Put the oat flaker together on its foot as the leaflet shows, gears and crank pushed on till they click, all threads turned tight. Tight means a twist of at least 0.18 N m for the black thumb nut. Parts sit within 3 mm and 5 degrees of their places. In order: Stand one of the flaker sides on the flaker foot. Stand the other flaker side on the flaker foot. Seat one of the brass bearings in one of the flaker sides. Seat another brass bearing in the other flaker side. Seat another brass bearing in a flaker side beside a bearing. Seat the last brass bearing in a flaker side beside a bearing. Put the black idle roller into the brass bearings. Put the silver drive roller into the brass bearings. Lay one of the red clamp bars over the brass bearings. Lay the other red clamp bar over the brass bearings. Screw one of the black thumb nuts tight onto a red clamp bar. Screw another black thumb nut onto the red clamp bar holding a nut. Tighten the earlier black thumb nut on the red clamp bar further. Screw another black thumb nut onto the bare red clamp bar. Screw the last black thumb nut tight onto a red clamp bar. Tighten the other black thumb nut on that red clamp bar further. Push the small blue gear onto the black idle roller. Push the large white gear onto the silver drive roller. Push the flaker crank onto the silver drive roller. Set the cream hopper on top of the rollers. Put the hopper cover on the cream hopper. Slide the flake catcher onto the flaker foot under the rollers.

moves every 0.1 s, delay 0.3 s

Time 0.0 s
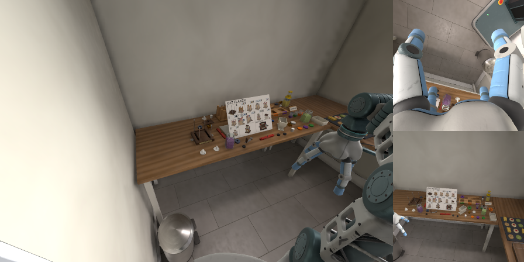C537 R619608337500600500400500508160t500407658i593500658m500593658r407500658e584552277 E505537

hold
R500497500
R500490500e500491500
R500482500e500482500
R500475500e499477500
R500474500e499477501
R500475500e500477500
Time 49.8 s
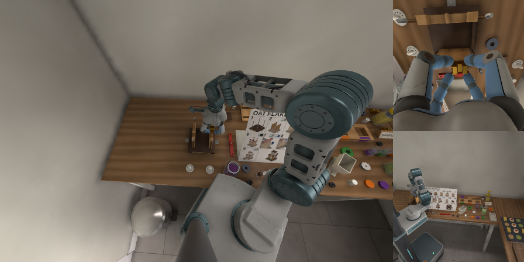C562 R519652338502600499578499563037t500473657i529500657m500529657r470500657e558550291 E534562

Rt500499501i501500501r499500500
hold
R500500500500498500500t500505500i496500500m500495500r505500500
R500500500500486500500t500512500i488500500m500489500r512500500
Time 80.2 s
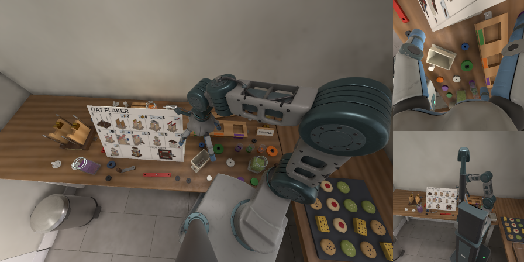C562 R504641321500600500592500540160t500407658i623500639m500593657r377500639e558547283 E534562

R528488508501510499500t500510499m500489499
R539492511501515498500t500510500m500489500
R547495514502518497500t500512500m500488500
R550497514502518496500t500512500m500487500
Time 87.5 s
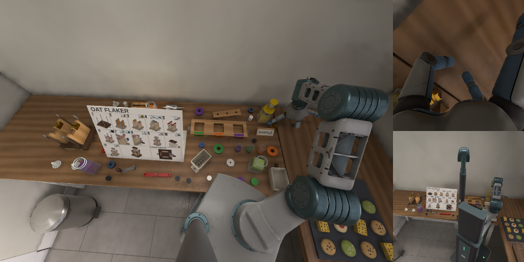C562 R641676362537593501499502400030t500476657i624500638m500524658r374500636e598572309 E534562

Rr501500501
hold
R500498500
R500495500
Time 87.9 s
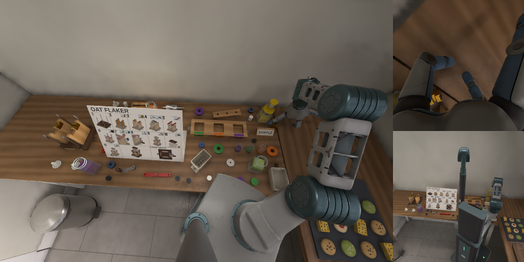C562 R642676363537593501499502400030t500476657i624500638m500524658r375500637e598572310 E534562

R500490500
R501485501
R504482502500503500500
R511485505500507500500
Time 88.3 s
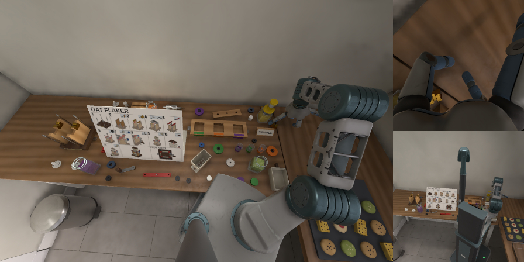C562 R642674363537593501499502400030t500476657i624500638m500524658r375500638e598572309 E534562

R515491509500511500500
R514496514500515501500
R506500518500517501500
R495502521500517501500
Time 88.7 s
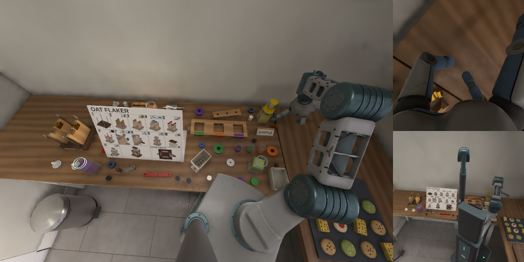C562 R645668364537593499492502400030t500476657i624500638m500524658r375500638e598570309 E534562

R484503522500514501500
R474504521501510501500
R468504519501507501500
R467503516
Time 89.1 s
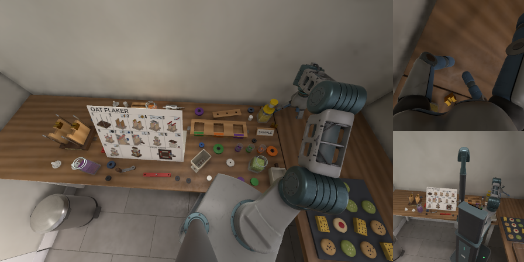C562 R646668372534594490469501405030t500476657i624500638m500525658r375500638e598578319 E534562

R470502513500501500500
R477501509
R486501506
R493501503
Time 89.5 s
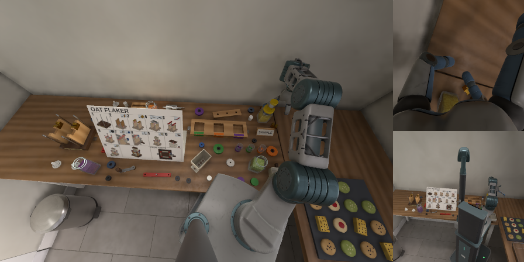C562 R633669379532594488461502408030t500476657i624500638m500525658r375500638e591583326 E534562

hold
hold
hold
hold
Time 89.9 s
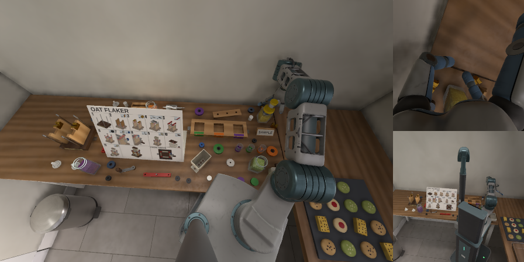C562 R627670382532594488460502408030t500476657i624500638m500525658r375500638e586584328 E534562

R500504500
R500509500
R501514500
R502515500
R504511499e505510500
R507506499
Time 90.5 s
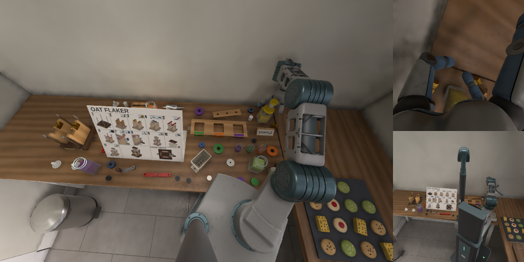C562 R627672382532594488460502408030t500476657i624500638m500525658r375500638e586584329 E534562

R510503500
R511501503
R511500504r499500499
R511500503
